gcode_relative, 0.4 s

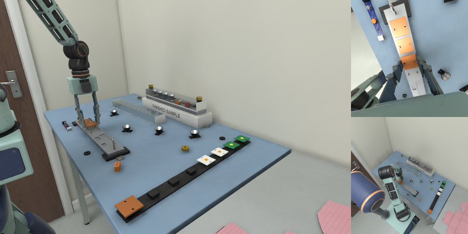R 338 295 54, 0 0 -100, 100 -3 0, 45. Base. Camera 97 -579 355, 59 73 -34, 77 -64 -4

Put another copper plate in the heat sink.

G91 G1 X-0.2 Y-0.9 Z-4.3 A0.0 B0.0 C0.0 S34.2
